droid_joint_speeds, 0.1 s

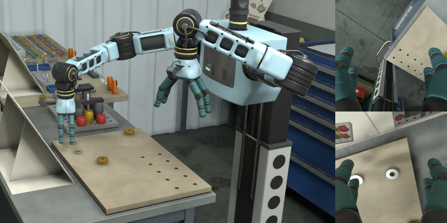R joints 75 35 -84 67 -100 83 -42, 578 -235 63, 0 0 -100, -29 -96 0, 112, tips 18 -66 131, 19 65 132, -19 65 132, -19 -65 131. L joints 116 66 -90 102 106 -110 164, 433 317 334, 0 0 -100, 57 -82 0, 112, tips 19 66 131, 19 -66 131, -19 -66 131, -19 66 131. Torso joints 754. Base. Camera 1139 1526 831, -45 -82 -35, -88 46 5

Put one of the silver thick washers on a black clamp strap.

[-0.03, 0.03, -0.01, 0.03, -0.01, -0.03, 0.00, 0.04, -0.001, 0.058, 0.001, 0.000, -0.057, 0.003, 0.000, -0.056, 0.003, 0.000, 0.054, 0.003, 0.00, 0.00, 0.00, 0.00, 0.00, 0.00, 0.00, 0.00, 0.000, 0.000, 0.000, 0.000, 0.000, 0.000, 0.000, 0.000, 0.000, 0.000, 0.000, 0.000, 0.000, 0.000, 0.000, 0.00]
